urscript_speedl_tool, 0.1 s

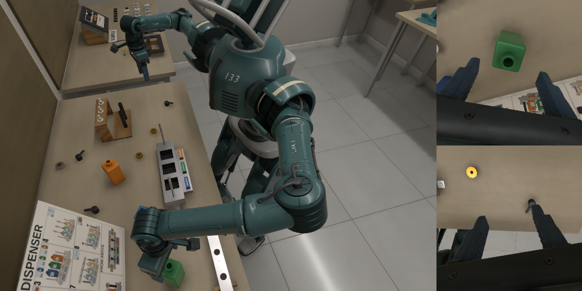R -331 622 975, 0 100 0, -52 0 86, 58. L -149 709 230, 0 100 0, -30 0 -95, 76. Base. Camera 1687, -1 74 67, 100 2 0

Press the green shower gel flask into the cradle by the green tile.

speedl(in_tool([0.000, 0.000, 0.000, 0.00, 0.00, 0.00]), a=5) # right
rq_move(120) # right
speedl(in_tool([0.000, 0.000, 0.000, 0.00, 0.00, 0.00]), a=5) # left
rq_move(78) # left
set_base([0.000, 0.000, 0.00])
